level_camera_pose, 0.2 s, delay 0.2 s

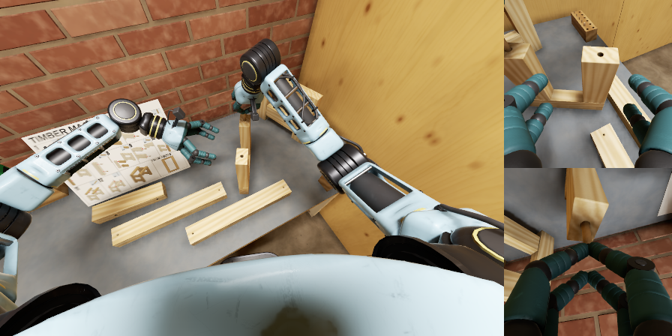R -26 401 484, -20 88 43, -97 -11 -23, 0, tips 18 -5 130, 19 7 131, -19 5 131, -19 -6 131. L -125 426 334, 85 53 0, 1 -1 -100, 83, tips 19 50 131, 19 -50 131, -19 -49 132, -19 50 131. Base. Camera 1449, 0 86 51, 100 0 0
R493600371480588543403489477000t500500500i500500500m500500500r500500500 L469607333585553500501499400083t500500500i500500500m500500500r500500500 B500500500

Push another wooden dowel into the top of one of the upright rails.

R493606371480588543403489477000t501519488i500470480m500469478r500530479 L469607334585553500501499400084i500499500
